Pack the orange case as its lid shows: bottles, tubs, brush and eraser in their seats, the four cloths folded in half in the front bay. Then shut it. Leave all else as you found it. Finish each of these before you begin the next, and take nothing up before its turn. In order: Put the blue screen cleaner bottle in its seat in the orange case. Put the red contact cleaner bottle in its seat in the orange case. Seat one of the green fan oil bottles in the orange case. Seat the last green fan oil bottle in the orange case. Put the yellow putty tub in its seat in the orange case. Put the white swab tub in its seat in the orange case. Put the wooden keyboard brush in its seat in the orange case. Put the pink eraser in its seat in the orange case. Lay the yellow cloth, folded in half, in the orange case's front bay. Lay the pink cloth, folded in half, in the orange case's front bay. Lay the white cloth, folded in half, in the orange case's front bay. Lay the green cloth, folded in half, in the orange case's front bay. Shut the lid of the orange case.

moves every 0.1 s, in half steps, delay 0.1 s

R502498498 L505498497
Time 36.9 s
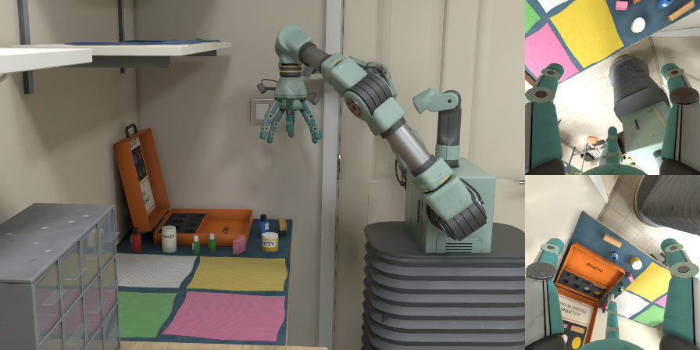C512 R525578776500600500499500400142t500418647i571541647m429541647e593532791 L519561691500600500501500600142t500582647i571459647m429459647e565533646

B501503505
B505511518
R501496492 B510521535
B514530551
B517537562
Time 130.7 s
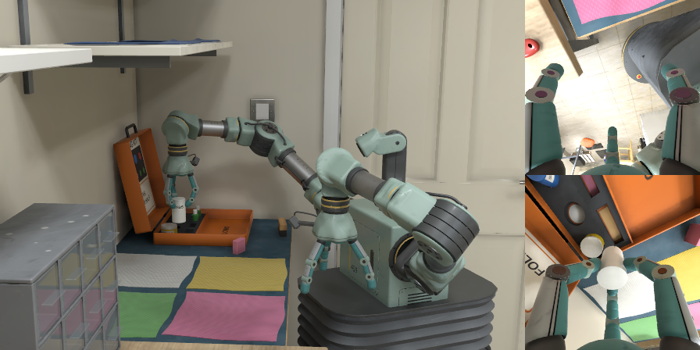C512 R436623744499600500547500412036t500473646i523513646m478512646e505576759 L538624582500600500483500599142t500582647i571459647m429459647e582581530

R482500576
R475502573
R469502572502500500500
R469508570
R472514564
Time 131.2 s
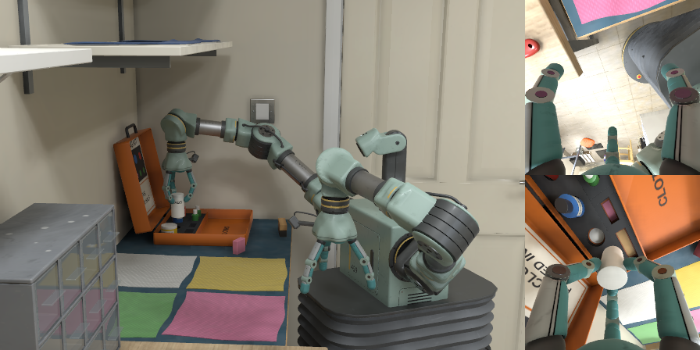C512 R433624759500600500544500410036t500473646i523513646m478512646e502578759 L538624582500600500483500599142t500582647i571459647m429459647e582581530

R480532545
R489544527
R498546512e496530522
R502536502
R504520501
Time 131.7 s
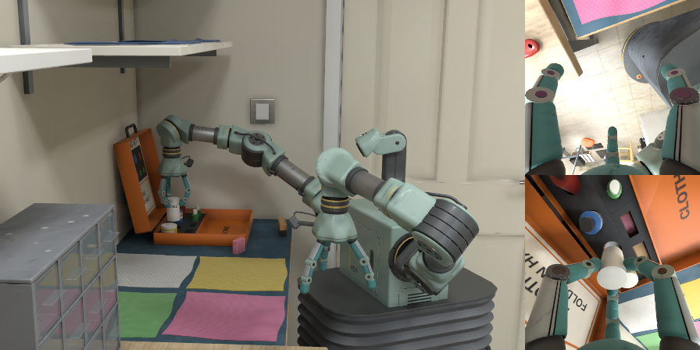C512 R428631768500600500545500410036t500473646i523513646m478512646e497584758 L538624582500600500483500599142t500582647i571459647m429459647e582581530

hold
hold
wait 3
R502498498
R503500496
R503502496
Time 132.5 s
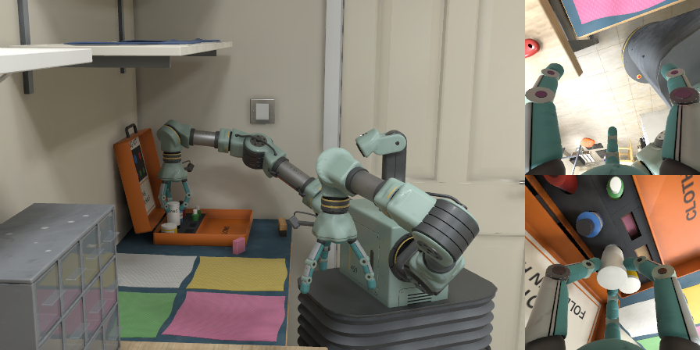C512 R428634769499600500544500410036t500473646i523513646m478512646e498586760 L538624582500600500483500599142t500582647i571459647m429459647e582581530

R503504496
R503506496
R502508498
R504508499
R504508499
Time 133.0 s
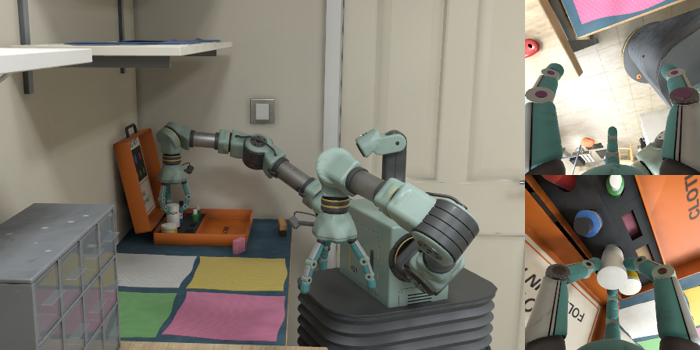C512 R428636768499600500545500410036t500473646i523513646m478512646e498586761 L538624582500600500483500599142t500582647i571459647m429459647e582581530

R504508499
R502510498
R502510498
R504510499
R504508499
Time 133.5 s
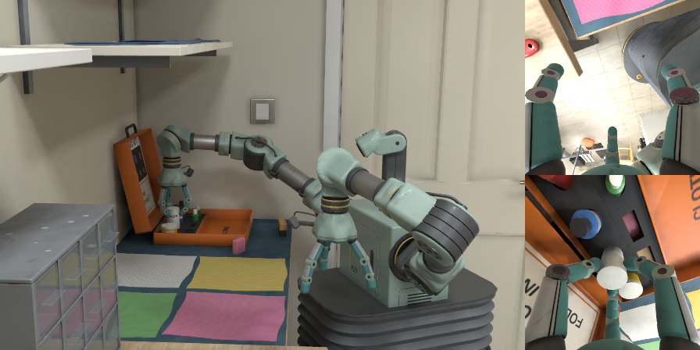C512 R428638768500600500544500410036t500473646i523513646m478512646e498587762 L538624582500600500483500599142t500582647i571459647m429459647e582581530

R504508501
R502508498
R502508498
R502506498t500511496i487492495m514493494
R504504499
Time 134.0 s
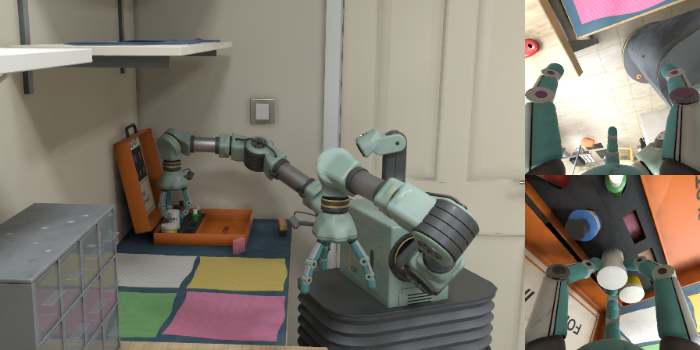C512 R428640768499600500544501410036t500473646i523513646m478513646e499588763 L538624582500600500483500599142t500582647i571459647m429459647e582581530

R504504501
hold
R502498500
hold
hold
hold
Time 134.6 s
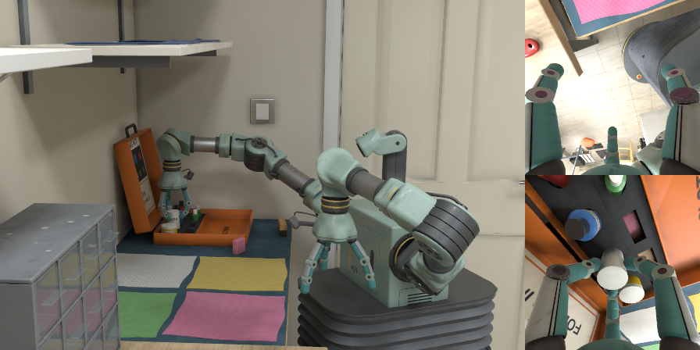C512 R428640768499600500544500410036t500473646i523513646m478513646e499588763 L538624582500600500483500599142t500582647i571459647m429459647e582581530

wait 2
Rt500506498i492495497m508495497
Rt500501500i499499500m501499500
Rt500499500i501501500m499501500
Rt500498500i502501500m498501500
Rt500496500i503502500m497502500
Rt500494500i505503500m494503500
R504496499t500496500
Rm496502500
Rt500499500
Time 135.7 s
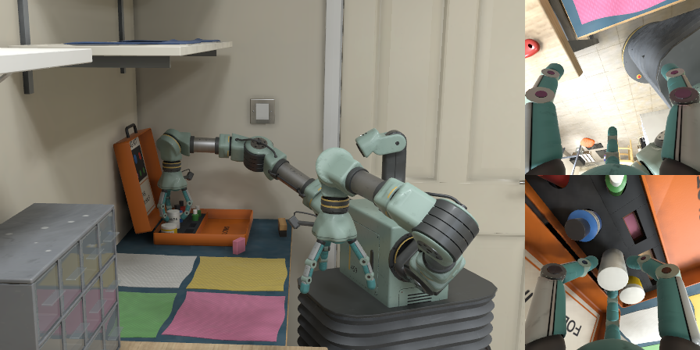C512 R428641768500600500544500410049t500467646i529516647m472516647e499589763 L538624582500600500483500599142t500582647i571459647m429459647e582581530

hold
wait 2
R502486498
R502474498
R504452499
R506436499
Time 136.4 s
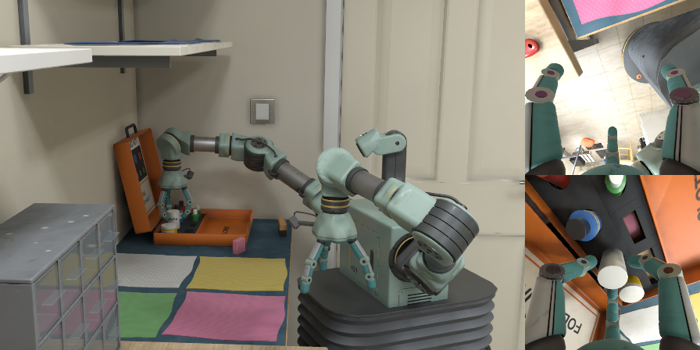C512 R428639768500600500544500410052t500466646i530517647m470517647e499587762 L538624582500600500483500599142t500582647i571459647m429459647e582581530

R516426501
R528428501500496500500
R544444506500486500500
R555464508500476500500
R569480512500468500500
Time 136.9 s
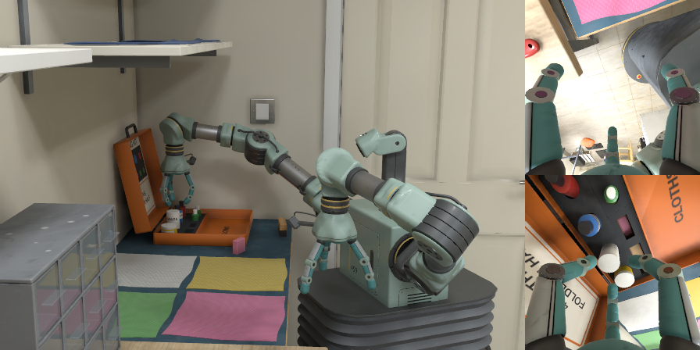C512 R431627769499600500546500411052t500466646i530517647m470517647e501582760 L538624582500600500483500599142t500582647i571459647m429459647e582581530

R579488512500464498500
R585488513500462498500e576498564
R589488514500464498500
R589488514500464500500
R589488514500464500500
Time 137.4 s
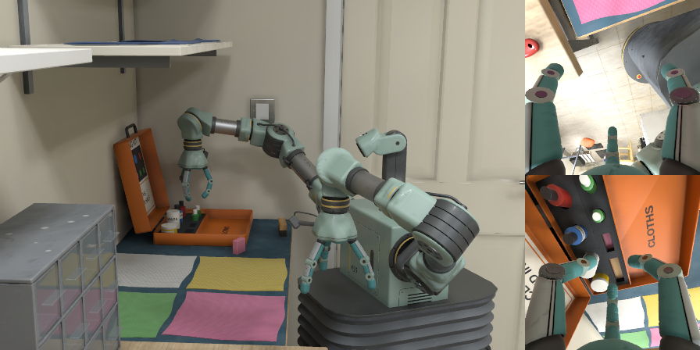C512 R447624772500600500566500425052t500466646i530517647m470517647e516579773 L538624582500600500483500599142t500582647i571459647m429459647e582581530

R589488514500462500500
R589488514500462498500
R587488513500464498500
R581488512500468498500
R565490510500474498500
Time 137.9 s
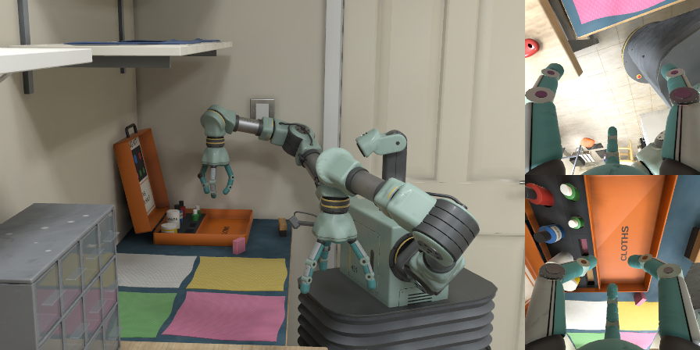C512 R464622775499600500584501445052t500466646i530517647m470517647e533581783 L538624582500600500483500599142t500582647i571459647m429459647e582581530

R548492506500482498500
R528494503500488498500
hold
hold
hold
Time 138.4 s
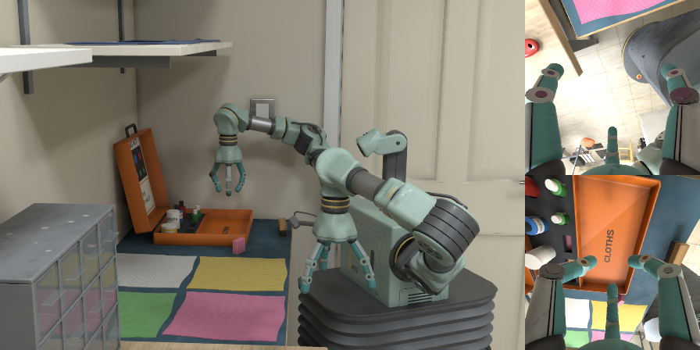C512 R473621776500600500590500457052t500466646i530517647m470517647e541581786 L538624582500600500483500599142t500582647i571459647m429459647e582581530

hold
B501504500
B506516500
B510529500
B513536500
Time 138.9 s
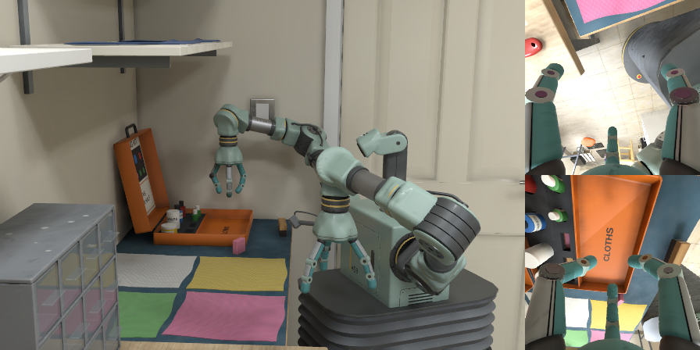C512 R474622773500600499590499457052t500466646i530517647m470517647e541581783 L538623580500600499483501599142t500582647i571459647m429459647e582581527

R504492489 B511532500
B507519500
hold
hold
hold
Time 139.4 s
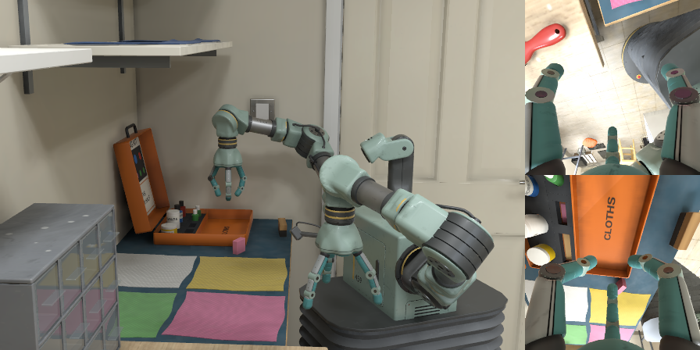C512 R474621760500600501590500457052t500466646i530517647m470517647e541581770 L538624566500600500483500599142t500582647i571459647m429459647e582581514

hold
hold
hold
hold
hold
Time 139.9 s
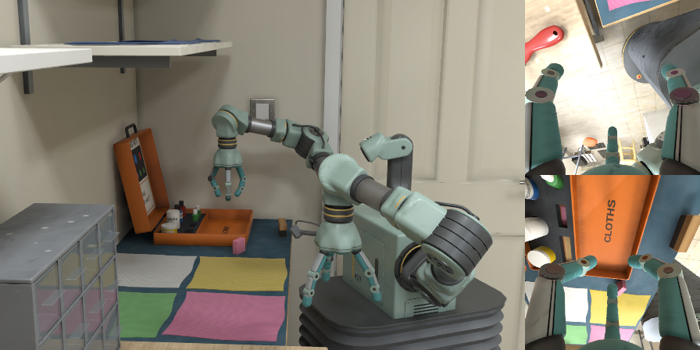C512 R474621760500600500590500457052t500466646i530517647m470517647e541581770 L538624566500600500483500599142t500582647i571459647m429459647e582581514

hold
hold
hold
R512498500500498500500
R523500506500494500500
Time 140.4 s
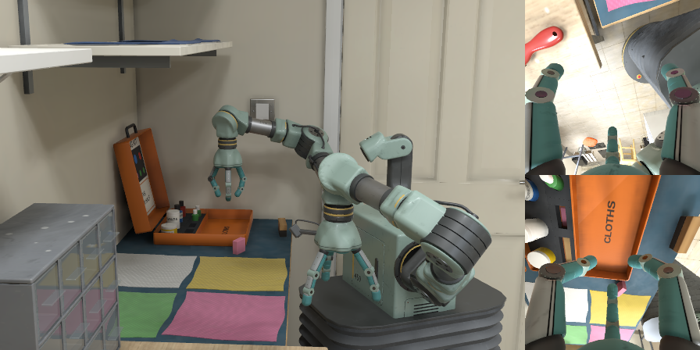C512 R474621760500600500590500457052t500466646i530517647m470517647e541581770 L538624567500600500483500599142t500582647i571459647m429459647e582581514

R545502512500488500500
R560504517500484500500
R573504521500480500500
R581506523500478500500
R587506524500476500500
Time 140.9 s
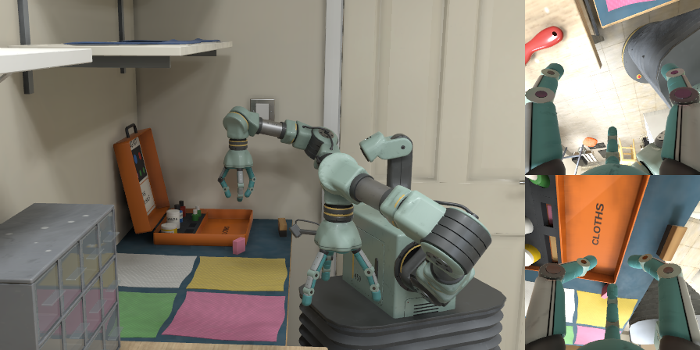C512 R483622764500600500594500466052t500466646i530517647m470517647e549582773 L538624567500600500483500599142t500582647i571459647m429459647e582581514

R589506524500476500500
R589508526500474500500e584512509
R587508526500474500500e582512505
R583508525500474498500e579510500
R581508523500474498500
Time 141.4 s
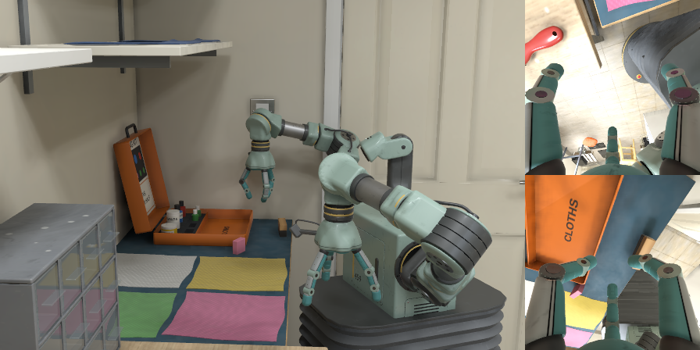C512 R501624769499600500599501483052t500466646i530517647m470517647e567585775 L538624567500600500483500599142t500582647i571459647m429459647e582581514

R577516522500476498500
R572526519500478500500
R562540515500482500500
R551550511500484500500
R539546507500486500500
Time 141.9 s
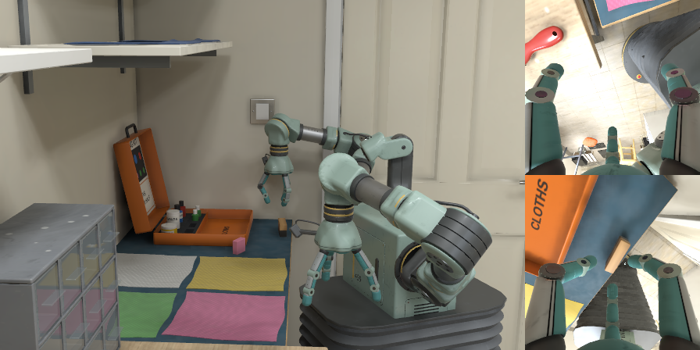C512 R515630773500600500600500499052t500466646i530517647m470517647e582588774 L538624566500600500483500599142t500582647i571459647m429459647e582581514

R528536505500490500500
R516520503
hold
hold
hold
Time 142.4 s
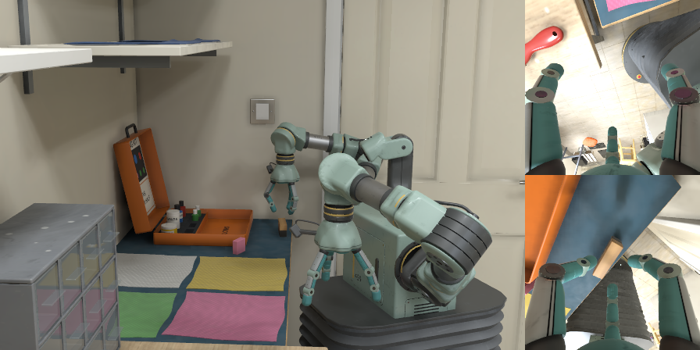C512 R519636774500600500600500504052t500466646i530517647m470517647e588592775 L538624567500600500483500599142t500582647i571459647m429459647e582581514

hold
R502502498
R502508498
R502516498
R502524500
R502532500502500500500e500526510
R502536500e502528511
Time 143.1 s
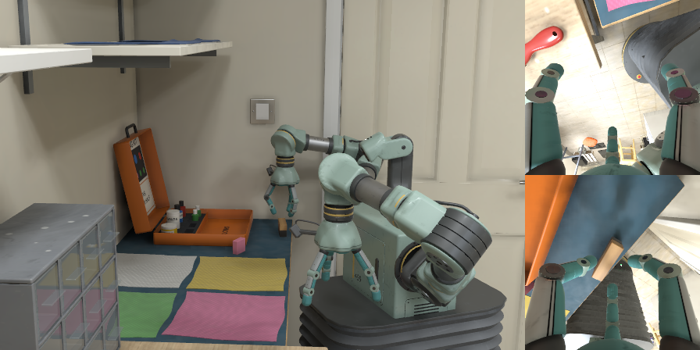C512 R519639774500600500600500504052t500466646i530517647m470517647e588594775 L538624567500600500483500599142t500582647i571459647m429459647e582581514

R502536500e500528510
R502532500e501524508
R504526499
R502518498
hold
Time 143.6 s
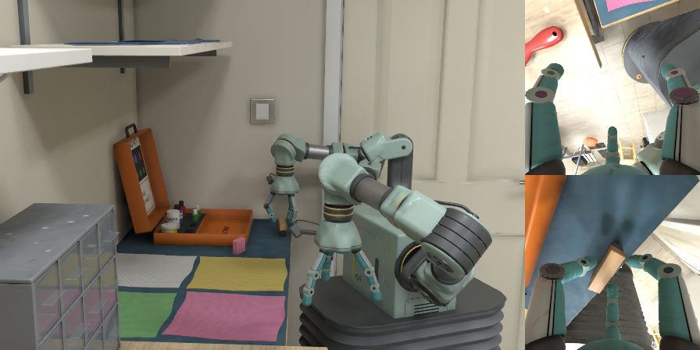C512 R519646774500600500600500504052t500466646i530517647m470517647e589599777 L538624567500600500483500599142t500582647i571459647m429459647e582581514

hold
hold
hold
Rt500505500i495498500m505497500
hold
Ri495498500
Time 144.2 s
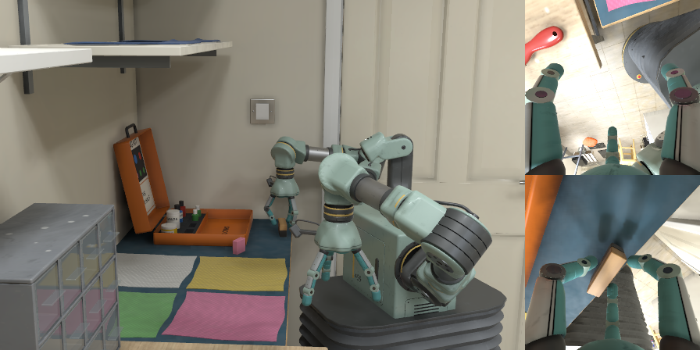C512 R519648774500600501600500504046t500469646i527516647m473515647e589600778 L538624567500600500483500599142t500582647i571459647m429459647e582581514

Rt500505500i496497500m505497500
Ri496497500m505497500
Rt500504500i496497500m505497500
Rt500505500i495497500m505497500
R504498501t500499500i495497500m505497500
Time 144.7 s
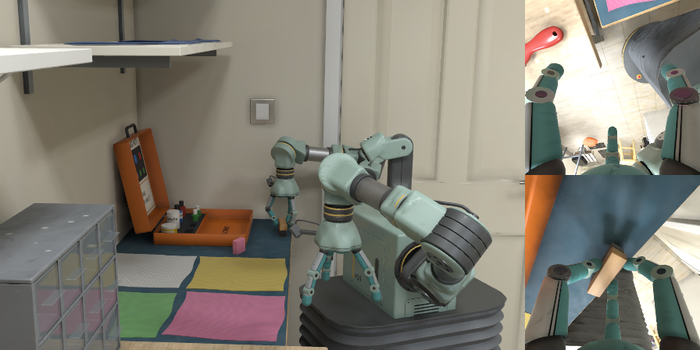C512 R519647774500600501600500504034t500474647i522512647m479512647e589600778 L538624567500600500483500599142t500582647i571459647m429459647e582581514

Rt500499500i495497500m500500499
Ri495497499m499500499
Ri495497500
Ri495497499
Ri495496500
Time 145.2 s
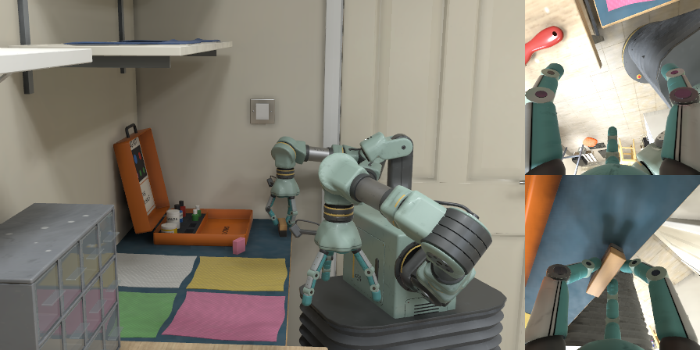C512 R520648774500600501600500504031t500472647i516510647m480512646e589600777 L538624567500600500483500599142t500582647i571459647m429459647e582581514

Rt500502499i498498499
Rt500506498i495496497m505497498
Rt500509497i492494495m509495497
Rt500510497i491493495m510494496
Ri492492495m506495497
